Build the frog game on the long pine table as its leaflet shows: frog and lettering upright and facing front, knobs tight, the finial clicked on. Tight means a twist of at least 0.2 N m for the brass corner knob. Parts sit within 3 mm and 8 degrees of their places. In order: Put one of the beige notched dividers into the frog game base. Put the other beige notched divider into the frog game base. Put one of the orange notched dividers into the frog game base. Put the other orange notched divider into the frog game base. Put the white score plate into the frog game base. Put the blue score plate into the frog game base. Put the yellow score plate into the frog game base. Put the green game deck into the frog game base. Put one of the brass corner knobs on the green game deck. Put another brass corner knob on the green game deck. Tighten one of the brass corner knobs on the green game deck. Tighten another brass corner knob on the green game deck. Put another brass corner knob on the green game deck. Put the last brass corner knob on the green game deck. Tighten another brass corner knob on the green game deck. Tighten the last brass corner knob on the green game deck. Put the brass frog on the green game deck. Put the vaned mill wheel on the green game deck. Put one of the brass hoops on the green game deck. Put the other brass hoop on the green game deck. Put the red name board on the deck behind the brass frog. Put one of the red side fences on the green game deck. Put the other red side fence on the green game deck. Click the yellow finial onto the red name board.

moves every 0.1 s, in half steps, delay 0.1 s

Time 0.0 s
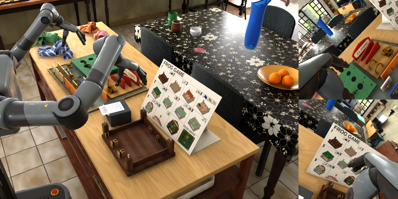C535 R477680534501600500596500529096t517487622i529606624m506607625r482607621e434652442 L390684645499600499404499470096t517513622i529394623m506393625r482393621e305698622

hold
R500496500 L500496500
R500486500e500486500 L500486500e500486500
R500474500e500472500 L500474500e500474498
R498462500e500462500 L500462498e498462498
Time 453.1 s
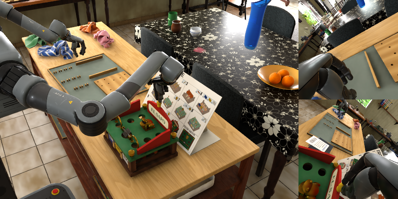C535 R510686512501600500475500597000t517536623i524552625m506554625r487540567e453649431 L394705653500600500436500423021t517472624i525434624m506434625r487459566e298615618

Rt500504500
Rt500504500
Rt500503499i500498499m500498499
Rt501512496i499493497m500494497r500500498
Rt503521491i499488495m500490494r500500497
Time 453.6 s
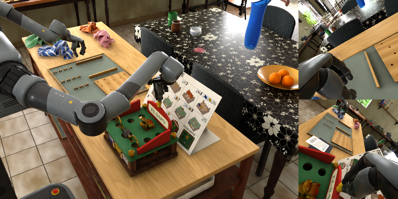C535 R510686512501600500475500597000t517540623i524552625m506551624r487540567e453649431 L394705653500600500436500423021t517472624i525434624m506434625r487459566e298615618

Rt502515494i499492496m500494496r500500497
Rt501506498i500496498m500498499r500500497
R500502500t501501500i500498500m500501501r500500497
R500506500t501500500i500499500r500500497
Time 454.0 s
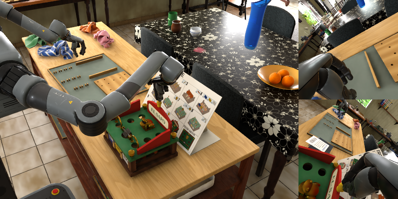C535 R510686512501600500475500597000t516542623i524552624m506549623r487540563e453649431 L394705653500600500436500423021t517472624i525434624m506434625r487459566e298615618

R500508500t500501499i500498499r500501498
R498510500t501511495i499494496m500495497
R498512500t502517493i499490496m500492496
R500516498t502512496i499492497m500495498
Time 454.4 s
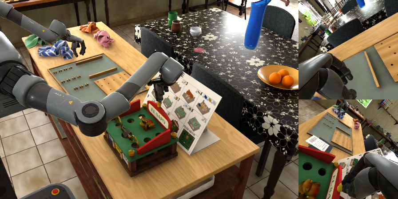C535 R509687512501600501475500597000t517541622i524550625m506548623r487541560e453650431 L393705653500600500436500423021t517472624i525434624m506434625r487459566e298615618

R502518498t501505499i500494498m500498500
R504522498t500504499i500495498m500499500r500500501
R502526498r500500502
R502528498t501507498i500497499m500501501
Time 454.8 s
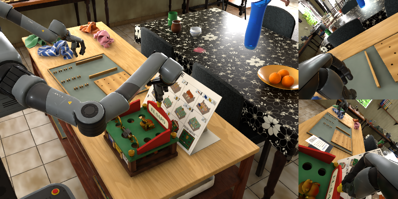C535 R509688512502600501475499597000t517540623i524549624m506547623r487541560e453650431 L393705653500600500436500423021t517472624i525434624m506434625r487459566e298615618

R502528498t501507498m500500501
Rr500500501
R504520498
R502506498
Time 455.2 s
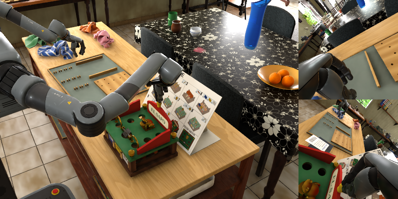C535 R509688512502600501475499597000t516539623i524549624m506546623r487541563e453650431 L393705653500600500436500423021t517472624i525434624m506434625r487459566e299615618

R502498498
R502498498
hold
Rm500499499
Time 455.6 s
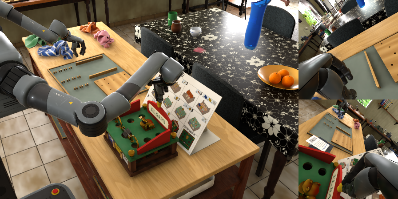C535 R510687512501600500475500597000t516540623i524549625m506547624r487541563e453650431 L394705653499600500436500423021t517472624i525434624m506434625r487459566e298615618

Rt501505499i500499499m500502500
Rt501502499i500503500m500504500r500500501
R500498500t500491501i501513502m500515502r500499502
R500496502t500478501i502524502m500523502r500499503
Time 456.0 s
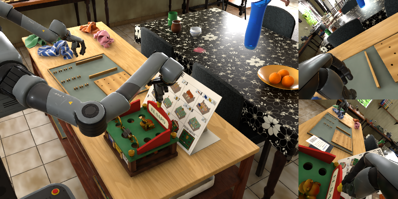C535 R510687512501600500475500597000t516540623i524550625m506549624r487541563e453650431 L394705653500600500436500423021t517472624i525434624m506434625r487459566e298615618

R500496502t501475501i503527501m500525502r500499503
R500490500t500482500i502520499m500520500r500500502
R500476500t500491499i501512498m500511499
R509470483500504498500
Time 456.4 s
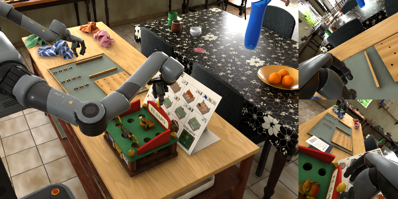C535 R510685512501600500475500597045t517516624i526577626m506577625r487540566e453649431 L394705653500600500436500423021t517472624i525434624m506434625r487459566e298615618

R529478452500512500500i500502499
R543488427500516500500e490480475
R552496414500518500500e488478473
R556500410500520500500
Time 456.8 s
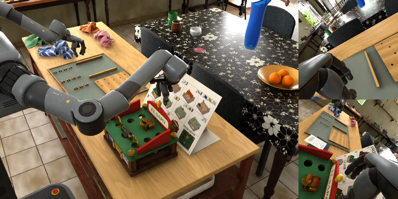C535 R515681503501600500482500598050t516514624i527580625m506580625r487540567e452646428 L393705654500600500436500423021t517472624i525434624m506434625r487459566e298615618

R556502410500520500500
R554502412500520500500
R554500412498520500500
R556500410498520498500
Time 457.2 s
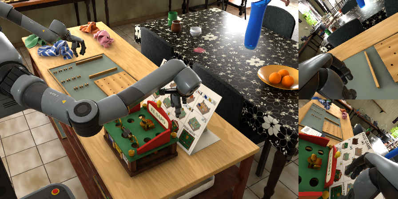C535 R529681480501600500500500600050t516514623i527580625m506580625r487540567e450643424 L394705653500600500436500423021t517472624i525434624m506434625r487459566e298615618

R554502412500518498500
R550512418500518500500
R543528431498516500500
R531542452498510498500
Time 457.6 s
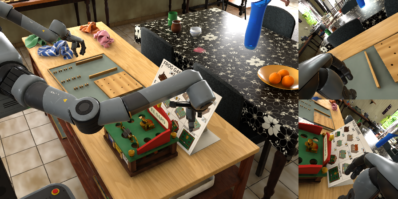C535 R539682463501600501512499599050t516514623i527580625m506580625r487540567e452643427 L394705653500600500436500423021t517472624i525434624m506434625r487459566e298615618

R516546477
R506536494498502500500
hold
hold
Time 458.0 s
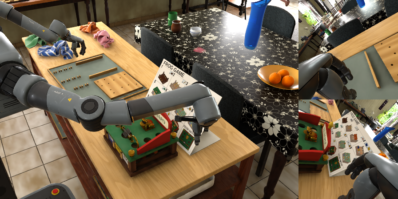C535 R543691456501600500517500599050t516514624i527580625m506580625r487540567e454645432 L394705653499600500436500423021t517472624i525434624m506434625r487459566e298616618

hold
R500500500
hold
hold
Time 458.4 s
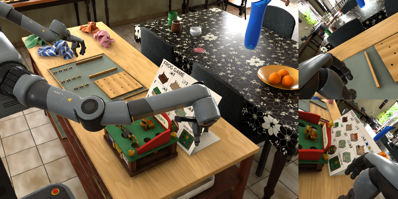C535 R543692456501600499517501598050t516514623i527580625m506580625r487540567e454645432 L393705653500600500436500423021t517472624i525434624m506434625r487459566e298616618

hold
hold
hold
hold
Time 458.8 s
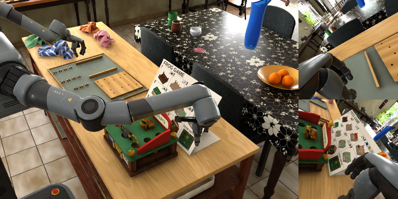C535 R543692456501600499517501598050t516514624i527580625m506580625r487540567e454645432 L394705653500600500436500423021t517472624i525434624m506434625r487459566e298616618

hold
hold
hold
hold
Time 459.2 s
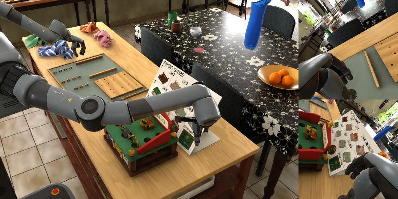C535 R543692456501600499517501598050t516514623i527580625m506580625r487540567e454645432 L394705653500600500436500423021t517472624i525434624m506434625r487459566e298616618

done
